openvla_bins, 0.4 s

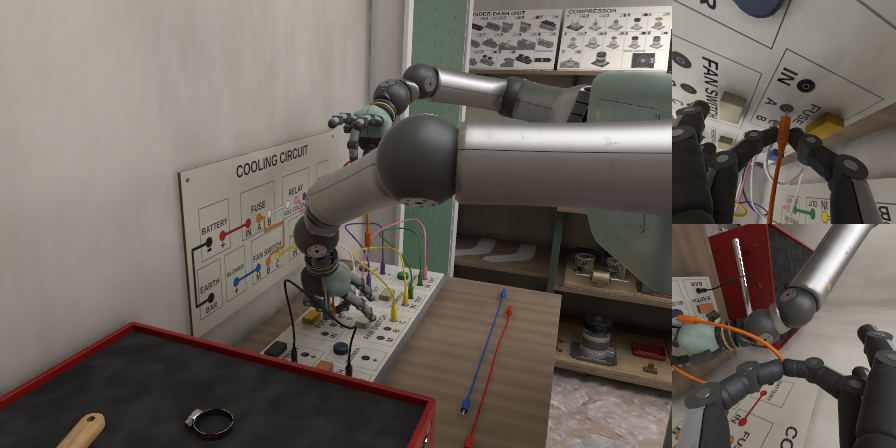R 30 -114 965, -37 64 -67, -17 -76 -63, 0, tips 0 -9 129, 23 77 145, 0 5 132, -23 78 145. L -7 168 1071, 11 64 76, -99 7 9, 4, tips 0 12 145, 23 -78 145, 0 -10 146, -23 -78 145. Base. Camera 544, 1 -96 -29

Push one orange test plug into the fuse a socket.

128 134 130 128 128 128 0 128 128 128 128 128 128 128 128 128 128 128 128 128 134 128 128 128 128 0 128 128 128 128 128 128 128 128 128 128 128 128 128 128 128
